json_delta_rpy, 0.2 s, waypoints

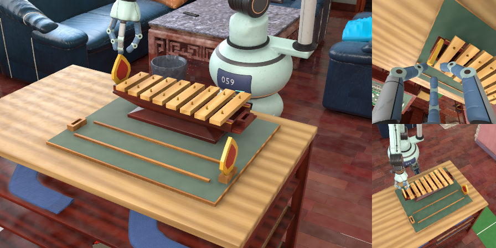R 484 -198 219, 17 -7 -98, 1 100 -6, 30, tips 0 -23 147, 20 11 146, -19 11 147. Base. Camera 1544 682 711, -75 -45 -49, -52 85 1

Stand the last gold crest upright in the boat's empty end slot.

{"arm": {"position": {"x": 14.1, "y": 35.8, "z": 12.0}, "rotation": {"roll": 0.4, "pitch": -0.2, "yaw": 0.0}, "thumb": {"thumb_x": 0.0, "thumb_y": -0.4, "thumb_z": 0.1}, "index": {"index_x": -0.3, "index_y": 0.3, "index_z": 0.1}, "middle": {"middle_x": -0.4, "middle_y": 0.1, "middle_z": 0.1}}}
